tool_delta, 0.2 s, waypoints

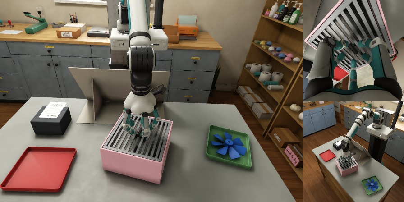R -19 452 499, 0 100 0, -25 0 -97, 52, tips 0 -34 146, 32 -11 147, 20 27 146, -20 27 146, -32 -11 146. Base. Camera 599, 3 56 83, 100 -5 0

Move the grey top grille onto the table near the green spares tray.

R499500505500500500501t500500500i501500500m500500500r500500500l500500500 B500500500
